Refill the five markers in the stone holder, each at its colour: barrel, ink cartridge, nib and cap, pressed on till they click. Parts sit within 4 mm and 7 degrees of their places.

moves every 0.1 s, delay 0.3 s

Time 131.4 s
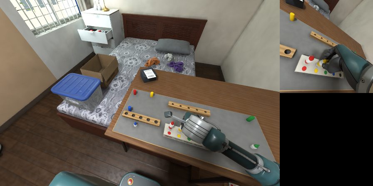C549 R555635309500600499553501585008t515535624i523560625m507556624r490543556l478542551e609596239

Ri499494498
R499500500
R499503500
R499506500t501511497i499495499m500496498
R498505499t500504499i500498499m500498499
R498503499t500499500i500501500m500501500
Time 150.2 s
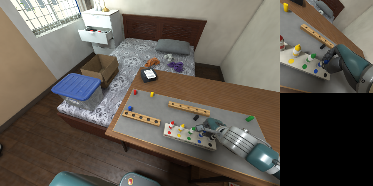C549 R582637302500600501538499593008t516533624i524554625m505557622r490543556l478542551e620575211

hold
R498496499i498489496m500490496
hold
hold
hold
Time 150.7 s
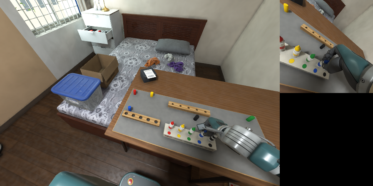C549 R581635301500600499538501593007t515534624i524555626m506558624r490543556l478542551e620574210

R498502499t502514496i497493497m500492497
R498504499t502511497i498495498m500494498
R499505500t500504499i500498499m500498499e501497500
R499503500t499501500i501500500m500501500
Rt499500499i500501500m500502500
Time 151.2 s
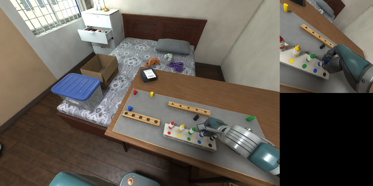C549 R581635301500600499538501593008t516533624i524555626m506558624r490543556l478542551e620574210

Rt499499499i500502500m500503500
Rt500498499i500502499m500503500
R499498499i500502500m500503501
R499485499t500493500i500512499m500510501r500499502l500499501
R499469500t500495501i499512500r500498506l500500503
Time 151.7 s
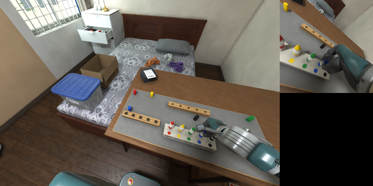C549 R581636301500600499538501593012t515531624i525557626m506560624r490543556l478542551e620573211

R503457504500501500500i499509500m500505501r500499504l500499504
R511456509500502500500t500499500i499502500r500497504
R523474518500506500500m500499500r500498504l501498504
R533498526500509500500
R531523525500508500500l501499503
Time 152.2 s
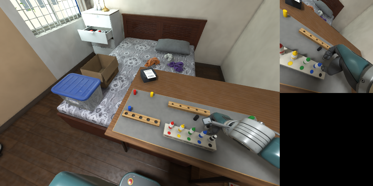C549 R584620303500600499539501592029t515525625i524569625m506569626r490541561l478541555e621569211

R524540518500506500500r500501501
R518549513501504499500r500501501l500500502
R515549511501504499500r500501501
R511542509
R508531506500502499500e497510507
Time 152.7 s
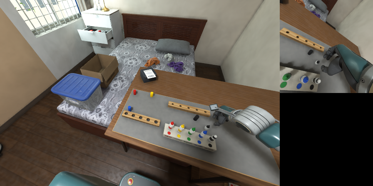C549 R597630313499600499550502587028t515525624i524568625m506568625r490540565l479539559e620574215

R504516503
hold
hold
hold
R499510499
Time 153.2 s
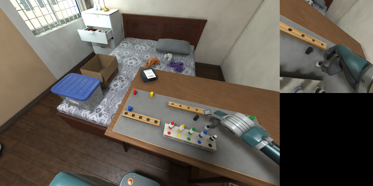C549 R602647317500600499553501585028t515525624i524568625m506568625r490540566l479539560e618581219

R499521499
R499525500
R498522500t500502500i500498500m500498500
R499514499t500504500i500496500m500495500
R499507499
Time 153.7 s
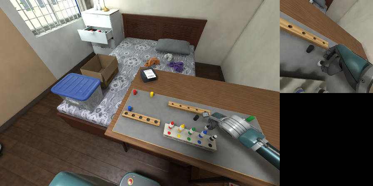C549 R603652317500600499553501585028t515525624i524568625m506568625r490540566l479539560e617583220

Rt500504500i500496500m500495500
Rt500503500i500496500m500495500
Rt500503500i500496500m500495500
R499497499t500503500i500496500m500495500
R499487499t499504500i500496500m500495500
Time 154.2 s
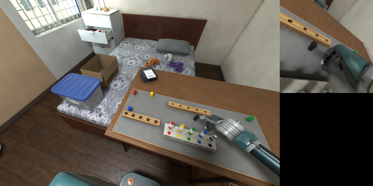C549 R602658317500600499553501585018t515530624i524564625m506563625r490540566l479539560e616586220

R499474499t499499500i500496500m500497500
R498462498t500501500i499500500m500499499
R497456494500501500500t501508498i499498499m500497498r500500499l500500499
R494458488500503500500t502516495i499496498m500494497r500500497l501500497
R491464482500506500500t502518494i499493497m500492496
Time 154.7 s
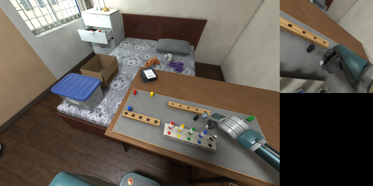C549 R602651317500600499553501585012t515531625i524558626m506557626r490540566l479539560e617584219

R490472478500510501500i499492497r500500497
R489480475500514500500m499491496r500500497l501500497
R488486472500516500500
R487489471499515500500r500500497
R489492475499513500500r500500497l500500498
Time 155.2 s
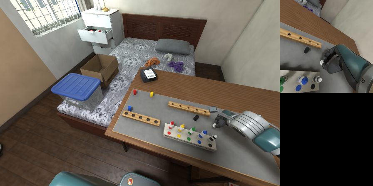C549 R599632309499600500563500578009t516534624i524559625m506557625r490540562l479539557e620575214

R491495481500509500500
R495498490500505500500
Rt500515495i498491497m500494497r499501498l500501498
R499500500499500500500
hold
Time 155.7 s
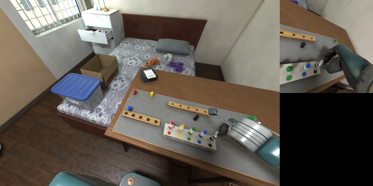C549 R594627296500600500579500561008t516534624i524559625m505555625r491540558l479539553e620572211

R498500499t500518494m500493497r500502499l500501499
R498506499t501519493i498490496
R498512500i498489496m500492496
R499512500l500501500
R499511500t500519493
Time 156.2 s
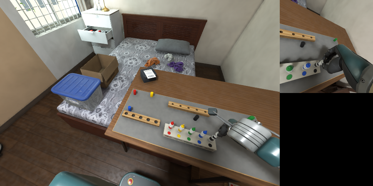C549 R594627296500600499579501561008t516534624i524559625m505556625r490542556l479541551e620572211

R498511499e501498499
R498511499
R499511499
R499512499
R498513499
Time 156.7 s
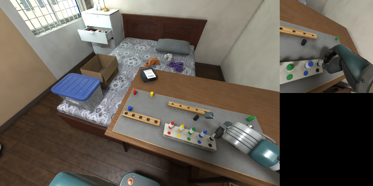C549 R594634296500600499579501561007t516535624i524559625m505556625r490543556l478542551e620574211

R498516499
R498516498t502520493i498491497
R497514498
R497508499
R497501499
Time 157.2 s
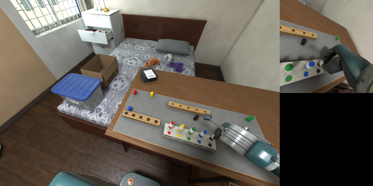C549 R595637297501600501579499561007t515533624i524557624m505554622r490543556l478542551e620575213

R497496499
R497492499
R498492499m500492497
hold
R498498499
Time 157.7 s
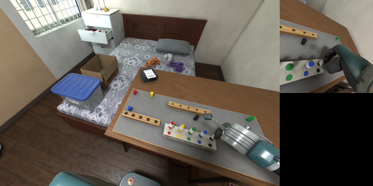C549 R594636296500600499579501561007t515534624i524558625m505555624r490543556l478542551e619575212

hold
Rm500491496
R499502500
R499505500t501515495i498493497m500493497
R498505499t500505499i499498499m500498499
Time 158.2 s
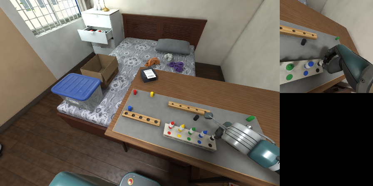C549 R594634296500600499579500561007t515534624i524558625m505555624r490543556l478542551e620574211

R498503499t500499500i500501500m500501500
Rt500499500i500501500m500502500
Rt500499499i500502500m500503500
Rt500498500i500502500m500503501
R499497500t500498500i500502500m500503501
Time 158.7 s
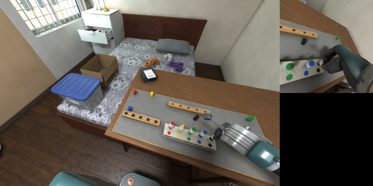C549 R594636296500600499579501561011t515532624i524560625m505555624r490543556l478542551e619575212

R499485500t500493500i500508500m500512501r500498502l500499501
R497470501t500492500i500509500m500515501r500499504l501498505
R491459506m501511501l500499503
R484457512500499500500r500499507l501499506
R476470520500493500500r500499505
R469485526500487500500r500499505
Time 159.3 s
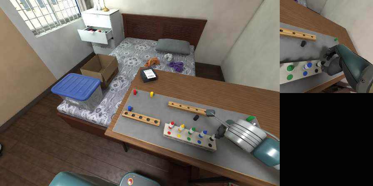C549 R594628297500600499579501561029t515524624i524569625m505569625r490541559l478540554e620573212

R464495530500486500500i499500500e493518538
R460499533500486500500l500499501e489518543
R458499536500486500500e486518545
R457500535500486500500
R457500535501487500500
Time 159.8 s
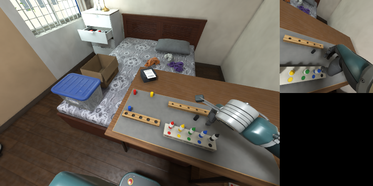C549 R579616310500600499567501574033t515522624i524571625m506571625r490540566l479540559e618580228

R458500535501487500500
R458499535500486500500
R458499535500486500500e478503537
R458500535501487500500e477500535
R458500535501487500500
